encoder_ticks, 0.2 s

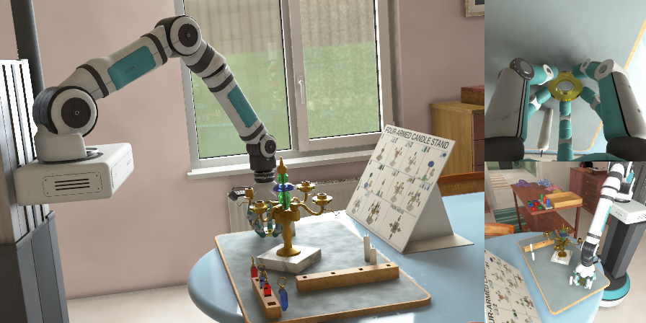R joints -38 58 89 -1 32 -8, 515 350 33, 1 -1 -100, 69 73 0, 43, tips 0 -29 146, 28 -9 146, 18 24 147, -17 24 146, -28 -9 146. Torso joints 707. Base. Camera 434 -1369 543, 1 99 -17, 100 -3 -9
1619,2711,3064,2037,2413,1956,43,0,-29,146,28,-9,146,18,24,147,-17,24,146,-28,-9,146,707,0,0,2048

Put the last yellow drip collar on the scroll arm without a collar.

1598,2675,3082,1932,2424,2031,28,0,-24,144,20,-6,143,12,16,143,-12,17,143,-20,-6,143,707,0,0,2048
